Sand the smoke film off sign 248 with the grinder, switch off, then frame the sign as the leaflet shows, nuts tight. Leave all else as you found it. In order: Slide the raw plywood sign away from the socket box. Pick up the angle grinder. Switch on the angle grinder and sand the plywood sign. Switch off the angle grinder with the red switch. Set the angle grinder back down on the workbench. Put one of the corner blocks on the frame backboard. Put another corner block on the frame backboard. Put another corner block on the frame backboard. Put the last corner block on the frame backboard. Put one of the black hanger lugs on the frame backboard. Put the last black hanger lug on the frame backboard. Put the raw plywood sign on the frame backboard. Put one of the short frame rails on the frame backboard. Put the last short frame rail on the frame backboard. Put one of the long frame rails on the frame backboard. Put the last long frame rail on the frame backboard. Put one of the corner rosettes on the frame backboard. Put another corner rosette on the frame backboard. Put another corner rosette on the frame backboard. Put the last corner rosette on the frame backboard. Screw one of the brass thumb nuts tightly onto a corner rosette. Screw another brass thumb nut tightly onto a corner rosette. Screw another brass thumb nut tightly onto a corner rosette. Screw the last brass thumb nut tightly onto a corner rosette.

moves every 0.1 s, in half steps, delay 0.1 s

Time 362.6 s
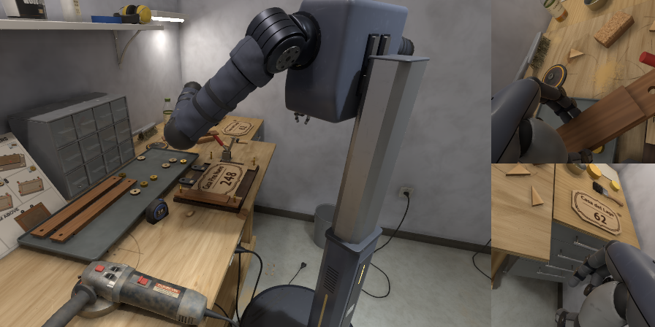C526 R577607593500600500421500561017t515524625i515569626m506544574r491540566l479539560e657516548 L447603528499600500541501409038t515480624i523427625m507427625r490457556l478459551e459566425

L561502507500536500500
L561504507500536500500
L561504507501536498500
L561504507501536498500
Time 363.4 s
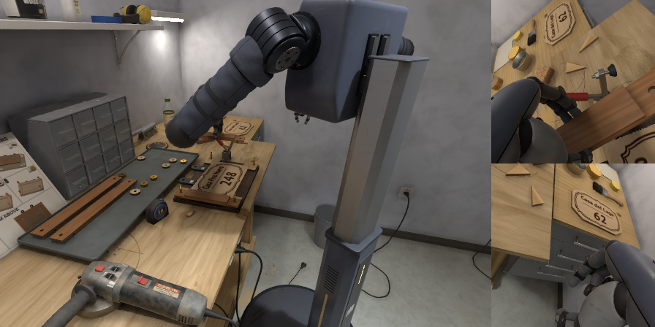C526 R577607593500600500421500561017t515524625i515569626m506544574r491540566l479539560e657516548 L474605531500600500485500401038t515480624i523427625m507427625r490457556l478459551e459566428

L525564502500516500500
L511578500500506500500
L503570499
L500548500
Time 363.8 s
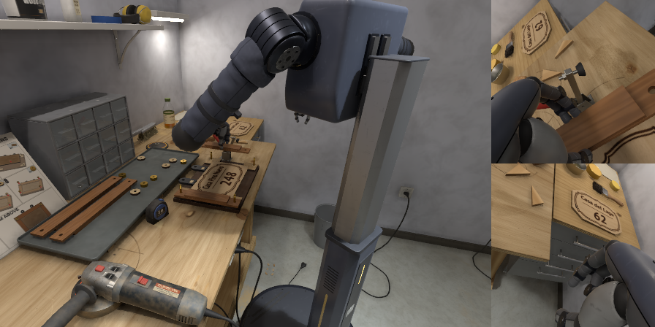C526 R577607593500600500421500561017t515524625i515569626m506544574r491540566l479539560e657516548 L480619531500600500475500403038t515480624i523427625m507427625r490457556l478459551e463569429

L501522498
hold
L498500499
hold
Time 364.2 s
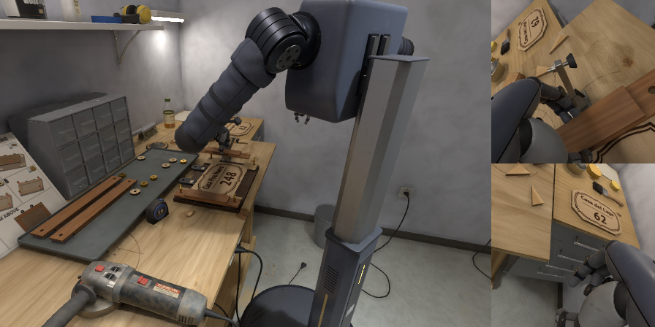C526 R577607593500600500421500561017t515524625i515569626m506544574r491540566l479539560e657516548 L480624531500600500476500403038t515480624i523427625m507427625r490457556l478459551e465571429

hold
L523498506
L546498514500502500500
L550502513498502499500
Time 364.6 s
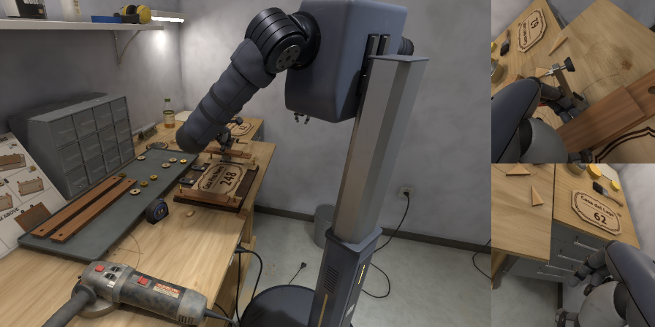C526 R577607593500600500421500561017t515524625i515569626m506544574r491540566l479539560e657516548 L483624532500600500475500403038t515480624i523427625m507427625r490457556l478459551e466571430

L541504510
L523502506
hold
L498498499501500498500i500515497m498514496
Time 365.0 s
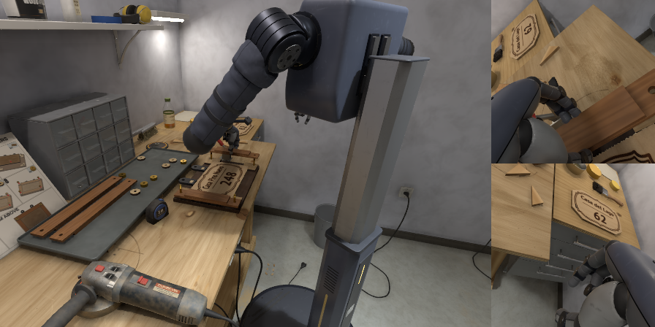C526 R577607593500600500421500561017t515524625i515569626m506544574r491540566l479539560e657516548 L490625534500600499475500403038t515480624i523427625m507427625r490457556l478459551e469573433

hold
hold
L500504500
L498508499
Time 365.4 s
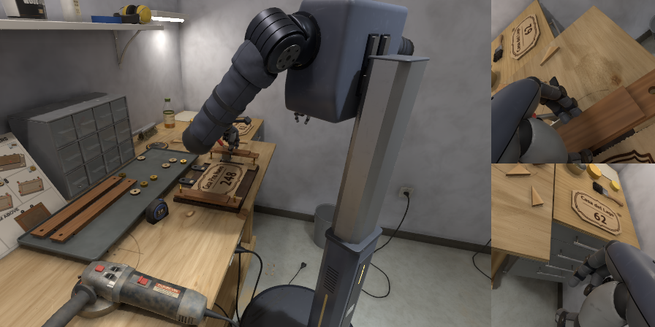C526 R577607593500600500421500561017t515524625i515569626m506544574r491540566l479539560e657516548 L490625534501600500475500403038t515480624i524427626m506427625r490457556l478459551e469573433

L498508499
L498504499
hold
L501502498
L501504498
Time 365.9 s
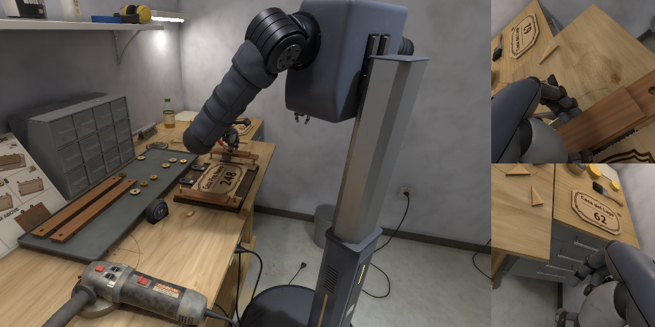C526 R577607593500600500421500561017t515524625i515569626m506544574r491540566l479539560e657516548 L490626534501600500475500403038t515480624i524427626m506427625r490457556l478459551e470573433

L501502498
L501500498
L502500501
hold
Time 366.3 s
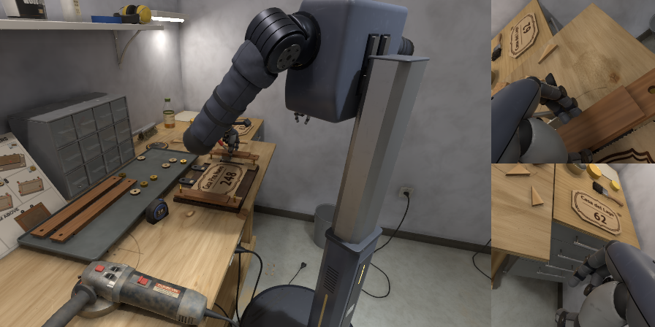C526 R577607593500600500421500561017t515524625i515569626m506544574r491540566l479539560e657516548 L490627534501600500475500403038t515480624i524427626m506427625r490457556l478459551e470573433

L501500503
L499502502
L497502501
L498500499
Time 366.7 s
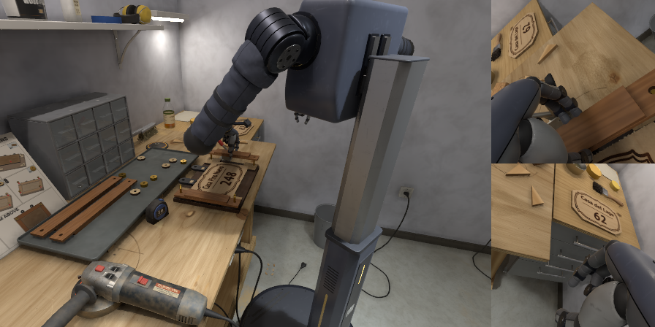C526 R577607593500600500421500561017t515524625i515569626m506544574r491540566l479539560e657516548 L490627534501600500475500403038t515480624i524427626m505427625r490457556l478459551e470573433

L499500497
L499504497
L501508498
hold
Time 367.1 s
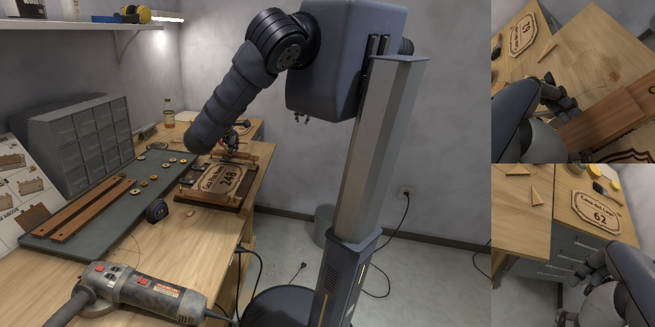C526 R577607593500600500421500561017t515524625i515569626m506544574r491540566l479539560e657516548 L490628534501600500475500403038t515480624i525427626m505427625r490457556l478459551e470573433

hold
hold
L500510500
L502522501
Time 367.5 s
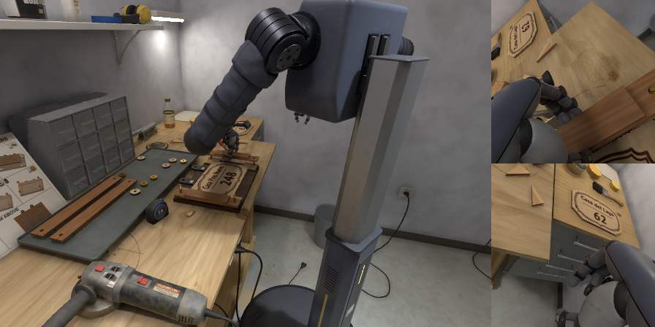C526 R577607593500600500421500561017t515524625i515569626m506544574r491540566l479539560e657516548 L490629534501600500475500403038t515480624i525427626m505427625r490457556l478459551e470574433

L502528501
L499526502
L500520500
L500512500
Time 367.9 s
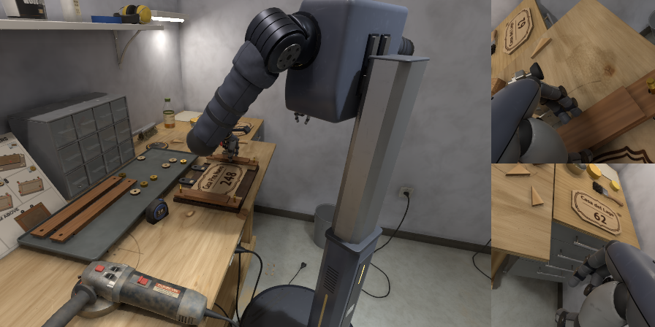C526 R577607593500600500421500561017t515524625i515569626m506544574r491540566l479539560e657516548 L490635534501600500475500403038t515480624i524427626m505427625r490457556l478459551e472575433

L500506500
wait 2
Lt501478494i498511497m500510497
Lt500492499i499504499m500503499
Lt500501500i500499500m500499500
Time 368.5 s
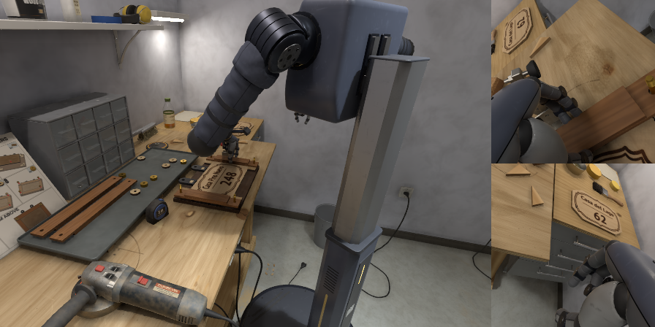C526 R577607593500600500421500561017t515524625i515569626m506544574r491540566l479539560e657516548 L490635534501600500475500403039t515481624i524427625m506427625r490457556l478459551e473575434

Lt500502500i501498500m500498500
Lt500502500i501496500m500497500
Lt500503500i500496500m500496500
Lt500503500i500496500m500496500r500502504l500500503
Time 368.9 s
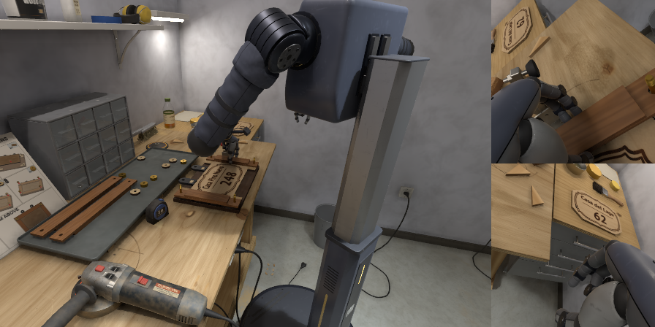C526 R577607593500600500421500561017t515524625i515569626m506544574r491540566l479539560e657516548 L490636534501600500475500403044t515484624i525424625m506425625r490457556l478459551e473575434

Lt500501500i499498500r500501504l500501503
L500498500r500502507l501502506
L500488500m501500500r500500504l500501503
L500474500r500500503l500500503
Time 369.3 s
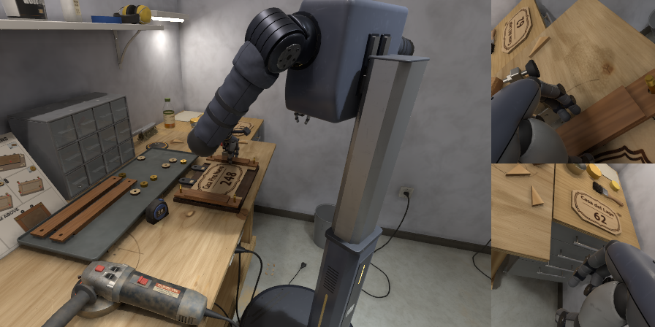C526 R577607593500600500421500561017t515524625i515569626m506544574r491540566l479539560e657516548 L490635534501600500475500403049t515485624i524422625m506421625r490459561l479460556e473575434

L500458500r500500502l500500502
L500444500r500500502e477486498
L498436499r500500502
L498430499r500500502l501500501
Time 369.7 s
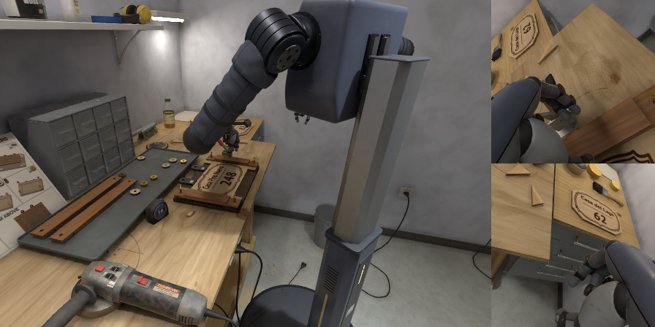C526 R577607593500600500421500561017t515524625i515569626m506544574r491540566l479539560e657516548 L490623534501600500475500403048t515485624i524422625m507421625r490459565l478460558e468572433

L493424495500498500500r500501501
L483420488500494500500r500501501
L461440472500486500500l500501501
L439466457500478500500
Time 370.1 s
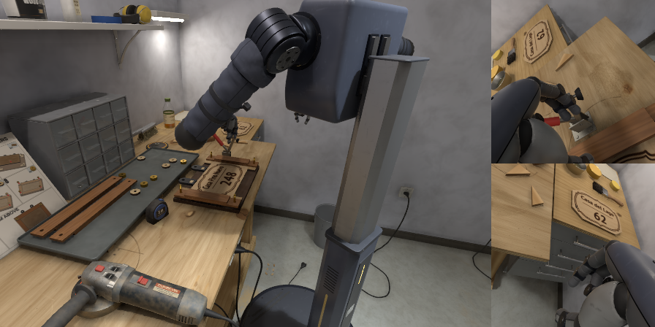C526 R577607593500600500421500561017t515524625i515569626m506544574r491540566l479539560e657516548 L487608532500600501478501402048t515485624i524422625m507421625r490460566l479460559e464569432

L421484447498472499500
L414492442498468499500
L412496442500466500500
L412496442500466500500
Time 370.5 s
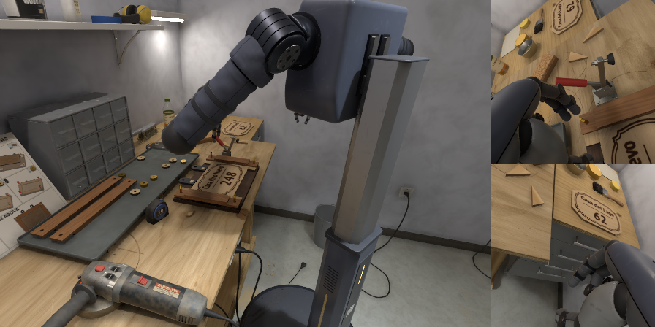C526 R577607593500600500421500561017t515524625i515569626m506544574r491540566l479539560e657516548 L469605520501600500501500400048t515485624i524422625m507421625r490460566l479461560e459567420

L414496442500466500500
L414496442500468500500
L412496442499468502500
L412496442497466501500
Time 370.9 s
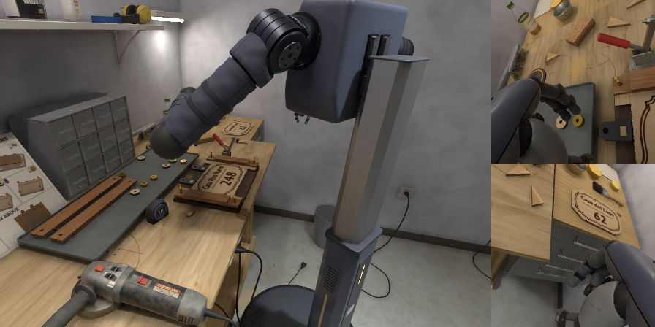C526 R577607593500600500421500561017t515524625i515569626m506544574r491540566l479539560e657516548 L450604508501600501526501404048t515485624i524422625m507421625r490460566l479461560e456564405

L412496442498466499500
L412498442500468500500
L412500442499468502500
L412500442499466502500
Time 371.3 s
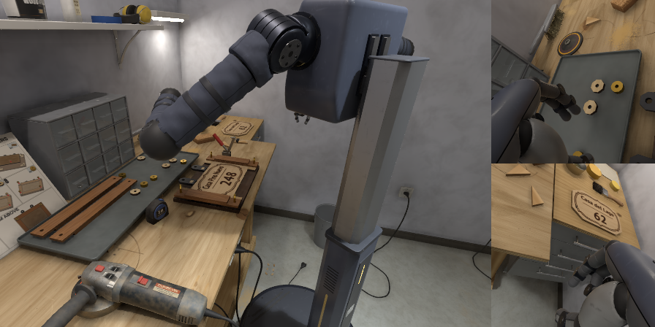C526 R577607593500600500421500561017t515524625i515569626m506544574r491540566l479539560e657516548 L430603494501600500550500413048t515485624i524422625m507421625r490460566l479461560e455559395

L413502440500466500500
L413504440500468500500
L412506442499468502500
L412504442499466502500
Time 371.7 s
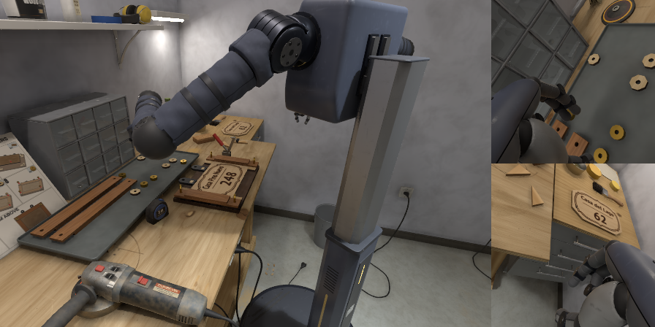C526 R577607593500600500421500561017t515524625i515569626m506544574r491540566l479539560e657516548 L408604480500600501573500431048t515485624i524422625m507421625r490460566l479461560e454555387

L414504442500466500500e493484491
L414504442500466500500
L412504442499466502500
L412506442497468501500
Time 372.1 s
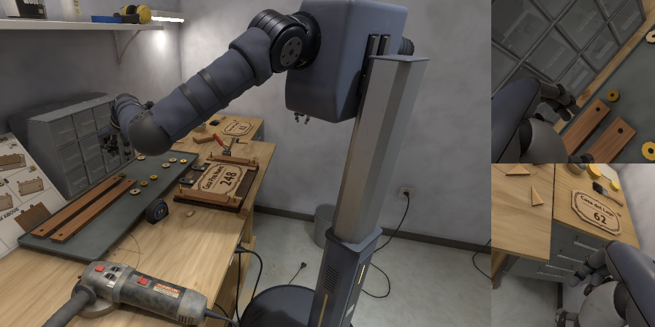C526 R577607593500600500421500561017t515524625i515569626m506544574r491540566l479539560e657516548 L389605466500600501588500453048t515485624i524422625m507421625r490460566l479461560e452552386

L412504442497468501500
L417506446499468502500
L442514460500476500500
L467518478500486500500
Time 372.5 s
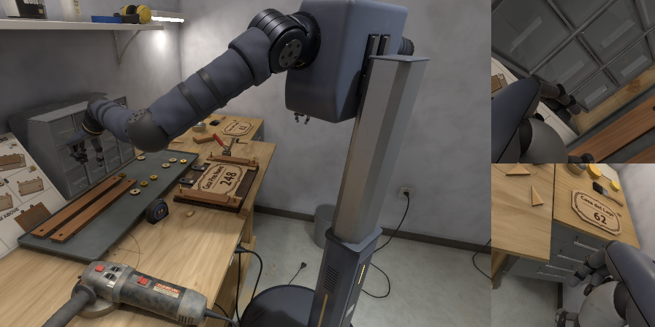C526 R577607593500600500421500561017t515524625i515569626m506544574r491540566l479539560e657516548 L373607456501600500596499472048t515485624i524422625m507421625r490460566l479461560e451552389

L486512491
hold
hold
hold
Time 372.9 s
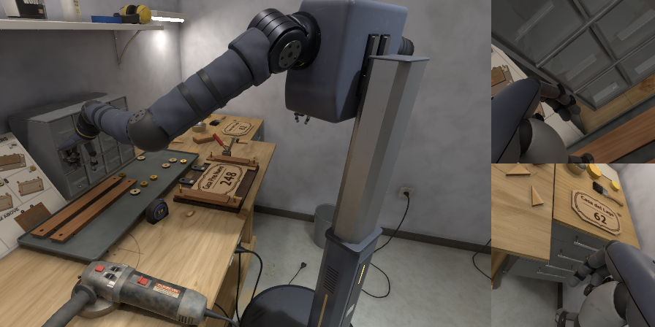C526 R577607593500600500421500561017t515524625i515569626m506544574r491540566l479539560e657516548 L370609454500600500597500476048t515485624i524422625m507421625r490460566l479461560e451553391

L500500500
L499508496
L498522489
L496540482
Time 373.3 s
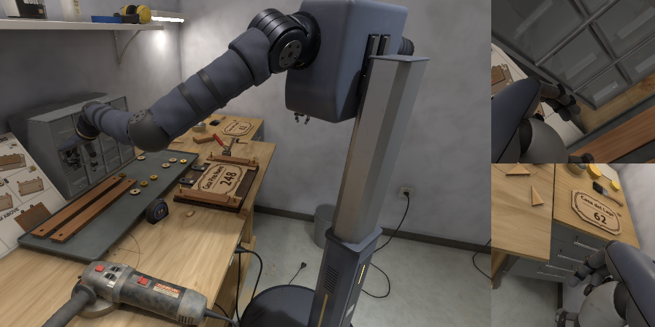C526 R577607593500600500421500561017t515524625i515569626m506544574r491540566l479539560e657516548 L370611453500600500597500476048t515485624i524422625m507421625r490460566l479461560e451553391

L493556472
L492566468499500502500
L493568466
L495564473
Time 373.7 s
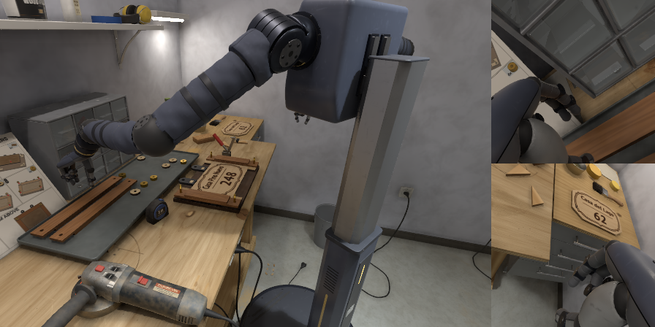C526 R577607593500600500421500561017t515524625i515569626m506544574r491540566l479539560e657516548 L368625446500600500597500476048t515485624i524422625m507421625r490460566l479461560e453557392

L495554483
L498540495
L501528498
L502520501
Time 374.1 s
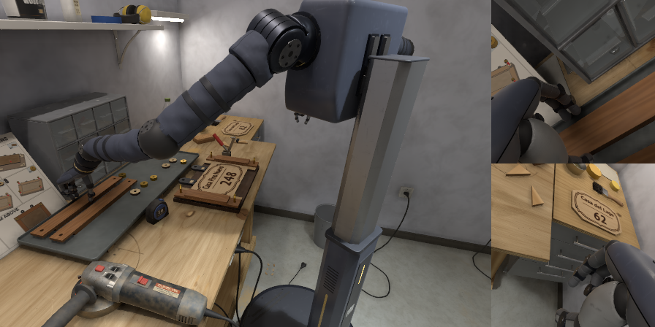C526 R577607593500600500421500561017t515524625i515569626m506544574r491540566l479539560e657516548 L367635444500600500597500476048t515485624i524422625m507421625r490460566l479461560e454559396

L500518500
L498514499
L500506500
hold
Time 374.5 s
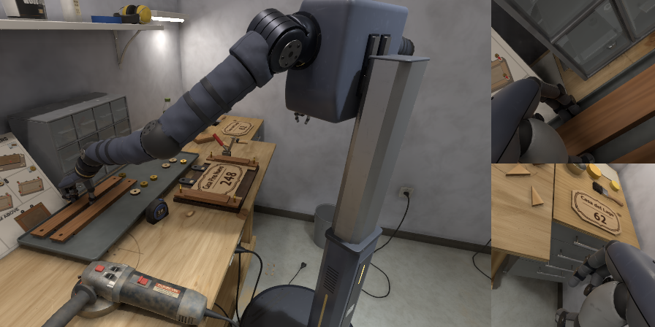C526 R577607593500600500421500561017t515524625i515569626m506544574r491540566l479539560e657516548 L367637444499600500597501476048t515485624i524422625m507423625r490460566l479461560e454560398

hold
Lm500498501
Lt500491500i500508500m500507500
Lt500488500i500512500m500511500
Lt500488500i500512500
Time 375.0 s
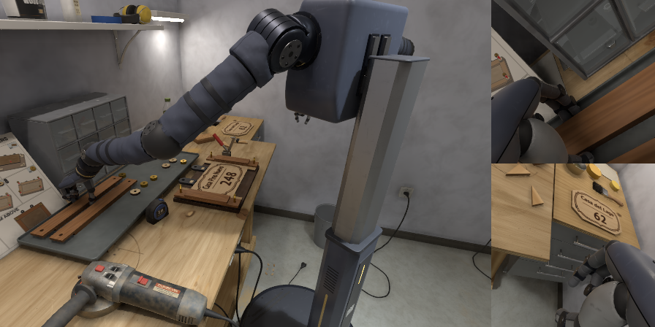C526 R577607593500600500421500561017t515524625i515569626m506544574r491540566l479539560e657516548 L368637444499600500597501476041t515482625i524425625m507425625r490460566l479461560e455560397

Lt500494499i499501499m500501499l500500499
Lt501482496i499504498m499505497r500500497l500499498
Lt503471492i498509497m499510496l501500497
Lt503471491i499513497m499513495r500500497l501499497
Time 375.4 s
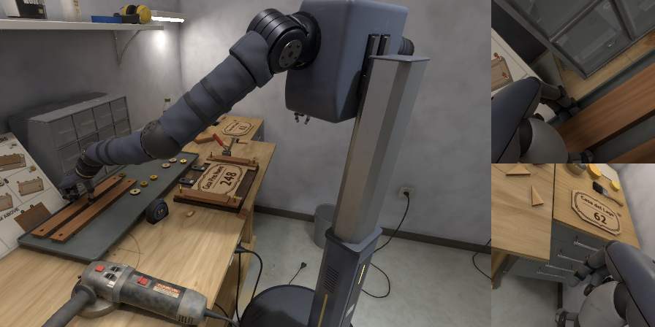C526 R577607593500600500421500561017t515524625i515569626m506544574r491540566l479539560e657516548 L368637444500600500597500476038t515480624i524426625m506426625r490460564l479461558e455560398

Lt503471491i499516496m500516495r500500497
Li499516497r500500497l501500498
Lr500500497l500500498
Lr500500497l500500498
L500498500
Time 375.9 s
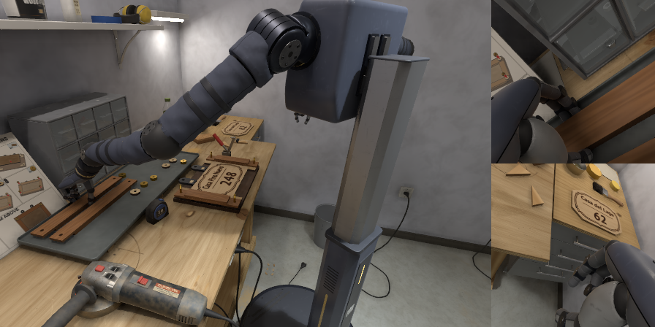C526 R577607593500600500421500561017t515524625i515569626m506544574r491540566l479539560e657516548 L367637444500600500597500476038t515480624i524427625m507427625r490460561l479461555e455560397

L500492500r500499497l500499498
L500486500
L500480500
L500470500r499499499l500499498
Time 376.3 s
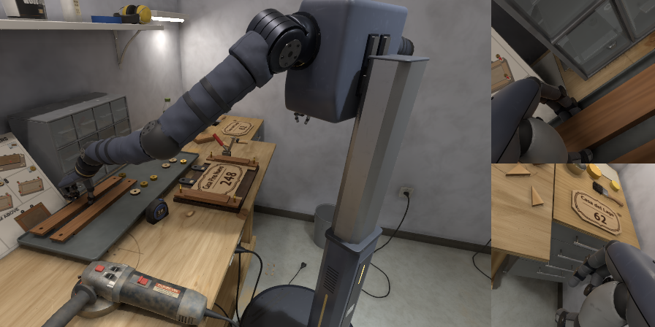C526 R577607593500600500421500561017t515524625i515569626m506544574r491540566l479539560e657516548 L367636444500600500597500476038t515480624i524427626m507427625r490459558l479459553e454560397

L500454500
L500434500e489472464
L500412500r500498499
L506402502
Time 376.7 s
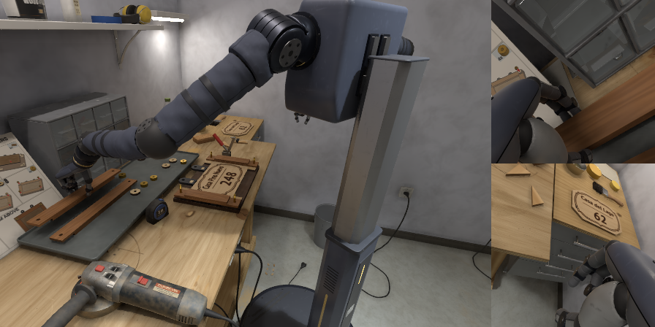C526 R577607593500600500421500561017t515524625i515569626m506544574r491540566l479539560e657516548 L367626444500600500597500476038t515480624i524427626m507427625r490458557l478459551e453556391

L514408507
L535428516
L559456531
L579478540
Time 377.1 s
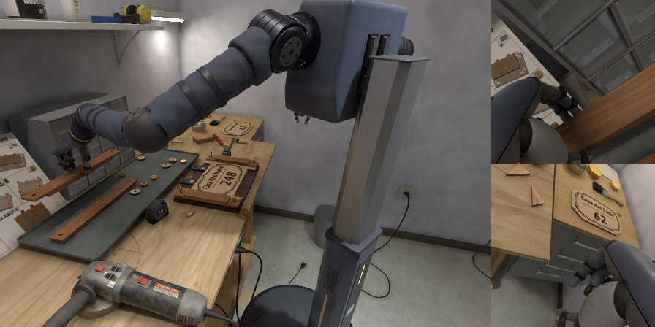C526 R577607593500600500421500561017t515524625i515569626m506544574r491540566l479539560e657516548 L371607446499600500597501476038t515480624i524427626m507427625r490457556l478458551e452549382

L590490546
L592492547
L593494548
L593494550
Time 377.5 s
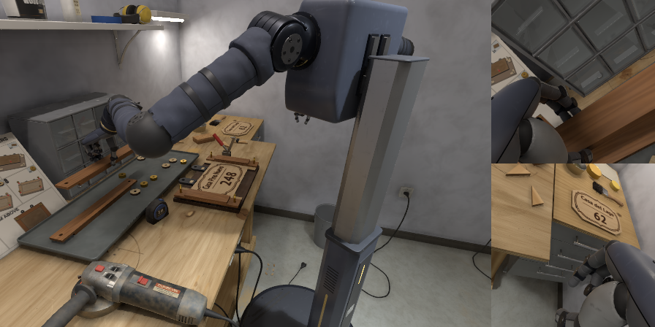C526 R577607593500600500421500561017t515524625i515569626m506544574r491540566l479539560e657516548 L390604455499600500597501476038t515480624i524427626m507427625r490457556l478458551e455551379

L593496548e510522514
L595496548e510524519
L593498550
L593500550
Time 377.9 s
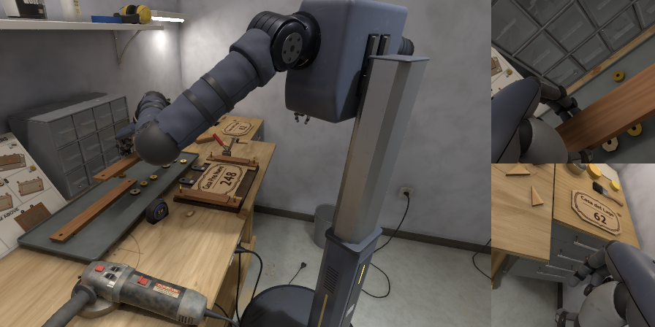C526 R577607593500600500421500561017t515524625i515569626m506544574r491540566l479539560e657516548 L411602466499600500597501476038t515480624i524427626m507427625r490457556l478458551e458556381

L593500548
L593502548
L593504550
L593506550e524538553
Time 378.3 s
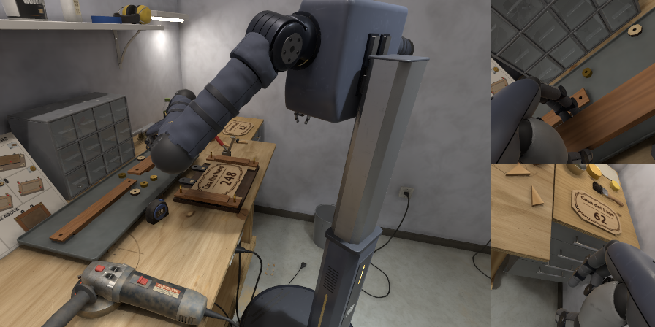C526 R577607593500600500421500561017t515524625i515569626m506544574r491540566l479539560e657516548 L432603477499600500597501476038t515480624i524427626m507427625r490457556l478458551e463566390

L593506548
L592506547498502499500
L593506548
L590510546
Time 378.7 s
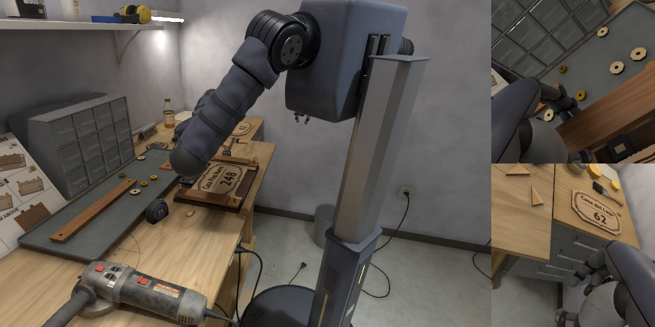C526 R577607593500600500421500561017t515524625i515569626m506544574r491540566l479539560e657516548 L453604488499600500597501475038t515480624i524427626m507427625r490457556l478458551e469574403

L583518542e537526551
L563538531e532520530
L535568516e528514505
L513578507e520510490
